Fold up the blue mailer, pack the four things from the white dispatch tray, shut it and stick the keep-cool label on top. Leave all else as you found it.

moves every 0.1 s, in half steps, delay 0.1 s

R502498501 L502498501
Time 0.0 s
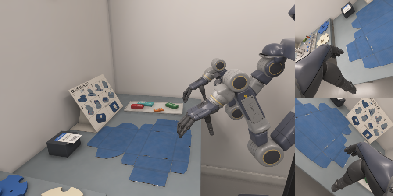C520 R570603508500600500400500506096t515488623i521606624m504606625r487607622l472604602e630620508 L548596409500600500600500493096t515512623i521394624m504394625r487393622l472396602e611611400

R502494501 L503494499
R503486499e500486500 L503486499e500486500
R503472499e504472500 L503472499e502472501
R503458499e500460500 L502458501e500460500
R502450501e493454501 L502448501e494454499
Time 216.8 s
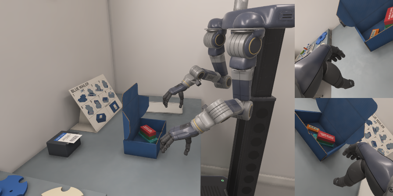C520 R539612510486599498402486485073t515503625i521590626m504590625r487591621l472592608e630591560 L528617410483598503597518481072t515497625i521410626m504409625r487408621l473407608e611595453

B500544475
B500552472
B499556469
B499558468
B500557468
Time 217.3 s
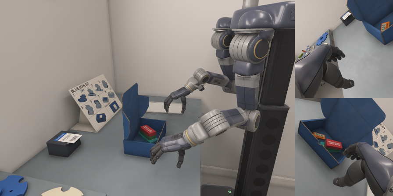C520 R539612489486599500401486496073t515503625i521590626m504590625r487591621l472592608e635591531 L517618391483598505594518471072t515497625i521410626m504409625r487408621l473407608e604595426

B500554470
B500548473
R501500503498500499500 B499540478
B499530484
B500518490
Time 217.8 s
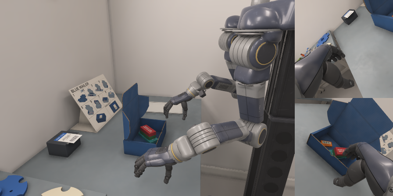C520 R537612472486599501401486505073t515503625i521590626m504590625r487591621l472592608e636591505 L506618377484598507591518462072t515497625i521410626m504409625r487408621l473407608e596595403

B500507496
R503500508
hold
hold
hold
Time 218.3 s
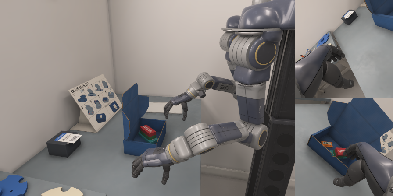C520 R537612473486599501401486506073t515503625i521590626m504590625r487591621l472592608e636591503 L505618377484598507591518461072t515497625i521410626m504409625r487408621l473407608e595595402

hold
hold
hold
hold
R488460523500496500500t500504500i500496500m500495501r500494500l500493501 L506488546504510504500
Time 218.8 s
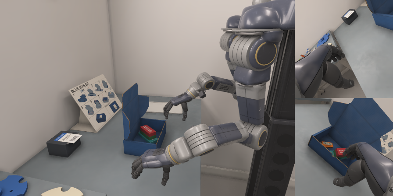C520 R537612472486599501401486506073t515503625i521590626m504590625r487591621l472592608e636591503 L505618376484598507591518462072t515497625i521410626m504409625r487408621l473407608e595595402

R474420543500492500500 L510478588512520508500
R470406550500490500500m500495500r500494500 L510474601513524509500
R470406550500488500500t499503500i500496500m500496500 L509474603513526509500
R469408549500490500500t499503500i500496500 L510474601515524510500
R464410545500490500500t500503500m500498500 L510474601515524510500
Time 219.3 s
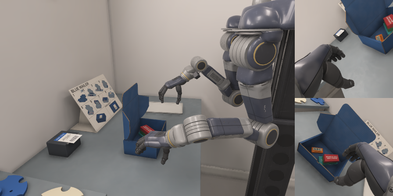C520 R529588485486599499401486497061t515507625i521584626m504584626r487584621l473585609e614596499 L507611403479595523579530446072t515497625i521410626m504409625r487408621l473407608e605593401

R454418533t500500499i500500499 L509478598513524511500
R444428519500498500500t500505500i500498500m500498500 L508484596514524512500
R432438502500504500500t500502500i501500500m500500499 L506492590522520518500
R421446487500510500500i500500501 L506504586529514523500
R411452476502512501500i500501500m500501500 L505516579536510531500
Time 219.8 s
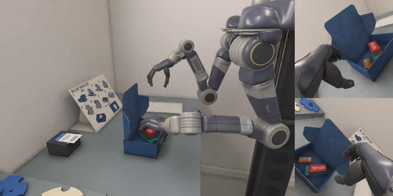C520 R511569488487599499401487497057t515511625i521583626m504582625r487584621l473585609e578589501 L509608431472585544561551439072t515497625i521410626m504409625r487408621l473407608e611590398

R407456471501512503500 L505524574542506537500
R405458470499512502500 L501532570546502538500
R404462472499512502500 L496536570545502536500
R402478478501510503500 L482532567539502533500
R399496483501506503500 L462526562531500527500
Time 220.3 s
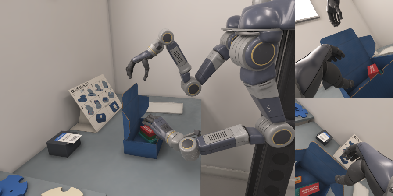C520 R484559482487599501401487508057t515511625i521583625m504583625r487584621l473585609e557575497 L507615452452549573536587466072t515497625i521410626m504409625r487408621l473407608e610591399

R398512489 L439520555517500515500
R405522493 L428514546
R443518498 L451506527
R484508501
L504496500
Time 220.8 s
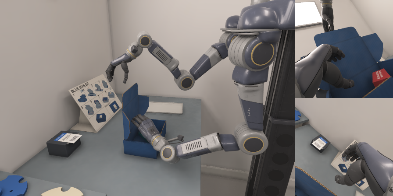C520 R464562480487599502401487509057t515511625i521583625m504583625r487584621l473585609e551568495 L493618462449540577530591472072t515497625i521410626m504409625r487408621l473407608e593595396

hold
hold
hold
R497502501 L499500502
R497500501
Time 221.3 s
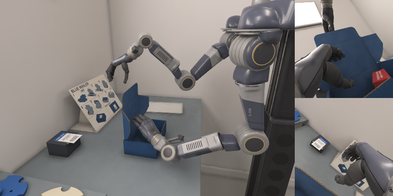C520 R464563480486599502401486509057t515511625i521583625m504583625r487584621l473585609e552568496 L493618462449540576530591472072t515497625i521410626m504409625r487408621l473407608e593595396

L502498501
R504498502
hold
hold
R503528499 L495498502
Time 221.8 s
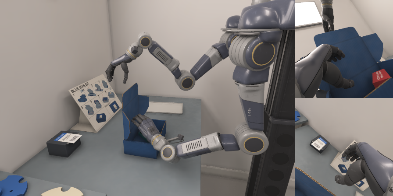C520 R464563480486599502401486509057t515511625i521583625m504583625r487584621l473585609e552568496 L493618462449540576530591472072t515497625i521410626m504409625r487408621l473407608e593595396

R507552499 L487498504
R516548499 L484498505
R525528495 L487498504
R536514491 L487498504
R543506490 L487498504
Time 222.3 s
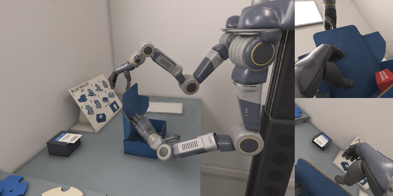C520 R469573479486599501401486509057t515511625i521583625m504583625r487584621l473585609e559576496 L489618463449540577530591472072t515497625i521410626m504409625r487408621l473407608e588596396

R548506488 L492496503
R554514487
R554526487 Ll499500500
R547538488t500498500
R533550492 Ll499500500
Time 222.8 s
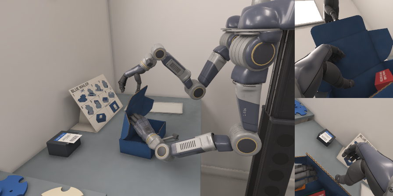C520 R481577476486599501401486509056t515512625i521583625m504583625r487584621l473585609e566582496 L488618464449540577530591472072t515497625i521410626m504409625r488410621l473408608e587596396

R523556494t500501500i500496500m500497500r500496500l500497500 Ll499501500
R515558496t501503500i500498500m500499500
R512556499t502508499i500494499m500496499 Lr499497500
R507540499t503491501i500499500m500498500 Lr499496500l499499500
R505524498t503483502m500499500 Lr499495500l498498500
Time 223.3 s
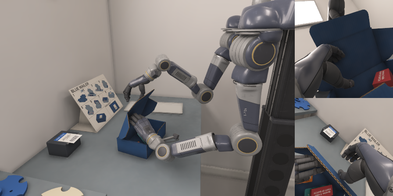C520 R485589475485599501401485509035t513530622i521578625m504580625r487580621l473582609e577588496 L488618463449539576530592473072t515497625i521410626m504409625r488412622l473410608e587596396

Rt503478502 Lr499494500
Rt504475502 L497498501498500499500
Rt504473502 Lr498493500l498497499
Rt505471501 Lr498493500l497496498
Rt505471500
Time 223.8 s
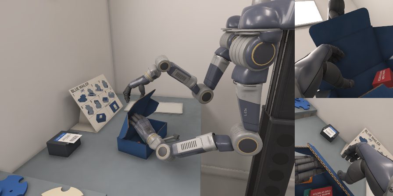C520 R485589475485599501402485509042t514523623i521580625m504580625r487580621l473582609e576588497 L489618464449540576530591472072t515497625i521410626m504409625r489411622l473409609e588596396

Rt505471500 Lr497492500l498496498
Rt504472499 Lr496491500l498495498
Rt504472499
Rt502481500i500498500m500498500r500498500l500498500 L491496500r495491500l500501501
R502512501t500492500 Lr495491500l500503501
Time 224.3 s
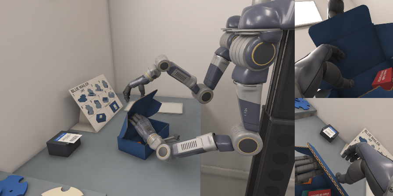C520 R484589475485599501402485509048t516517624i521580625m504580625r487580621l473582609e576588497 L489618464449540576529591472072t515497625i521410626m504409625r490411622l472407607e588596396

R492504507t500495500i500501500m500501500r500500501l500501500 L493494496r494490499l500504502
R483492516t500496500i500499500m500501500l500501500 L514480480r494490499l501502501
R477476520i500501500r500501500 L541464462498502499500t500499500i500502500m500503500r499498499l501504501
R474462525499500502500t500499500 L543462454487516496500t500491500i500510500m500510500r503512500l501507501
R474452529t500501500i500499500m500498500r500498500l500498500 L526470457474532489500m500505500l500505500
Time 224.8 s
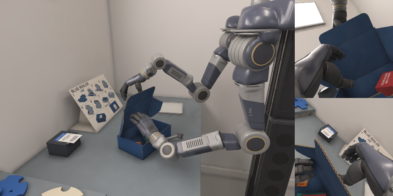C520 R479585480486599501401486509050t515514624i521579625m504580625r487580622l473582609e570585497 L494612457453544577529590467067t515495625i521413626m504413625r485406621l473414609e596595397

R476450530500502500500t500505500i500497500m500499500 L509482460465538485500t500491500i500503500m500505500r502513500l499504500
R479454530502506501500t501511499i500494499m500497499 L500486460463540484500t500498500i500502500m500503500r501506500
R491458527504518504500t501517498i500491499m500496499 L498488463463540484500t500498500r500504500l500501500
R506460523506530505500t500498500i500501500m500499500 L500490469462540486500t500497499i500505499m500501499r500504500l500503500
R516458517508534506500m500501501 L499494475462540490500t500500499i500502500m500503500r500502500l500502500
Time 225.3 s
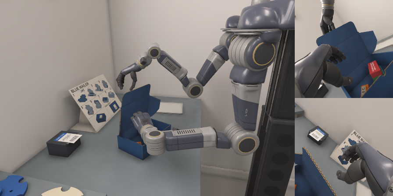C520 R475573488485599506404484521032t516527623i521572625m504576624r487578622l473580609e562579497 L496610446488573567521568430052t515487625i521420626m504419625r487419621l473418609e580596396

R518460518510534507500t499489501 L496500480461540494500t500499500i500501500m500501500r500503500l500502500
R519464516510534507500 L492506489461538503500t500486498i500507499m500506499
R521468515509534504500i500501500 L488512496461536512500t500498500i500502500m500502500
R532476512511526505500 L490516502461534516500t500491499i500505500m500503500
R543484508512516508500 L488520505462534519500t500506501i500497501m500499501
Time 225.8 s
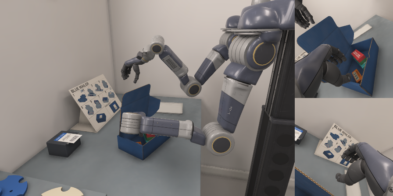C520 R481563492483596520415475547047t515516624i521577625m504578625r487578622l473580609e560577494 L494613442502593537489537408041t515480624i521424625m504423625r487422621l473420609e560592393

R555496501513510509500 L488522510461536521500e445478490
R565504495515506510500 L488522510462536519500
R569508492515502510500 L487524509462534519500
R564508492515502510500 L488524510462534517500
R543506495511502505500 L493516505476522513500
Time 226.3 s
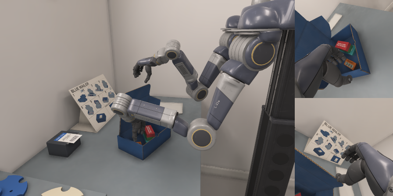C520 R497564491474591534421460547047t515516624i521577625m504578625r487578622l473580609e571585495 L489620443491600501454497411046t515484625i521423626m504422625r487422621l473420609e546586393

hold
hold
L502498501
hold
L502498501500500500500
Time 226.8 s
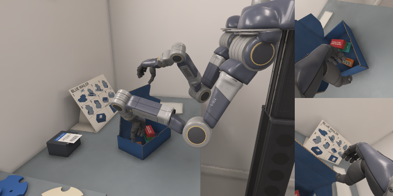C520 R498564491475590536422459547047t515516624i521577625m504578625r487578622l473580609e572586495 L489621443489599498452493413046t515484625i521422626m504422625r487422621l473420609e545586393

R505498503
R506498501
R504498500
hold
hold
R505524503497512496500t500503500i500497500m500496500r500496500l500496500 L497522501500512500500t500496500i500505500m500504500r500503500l500503500
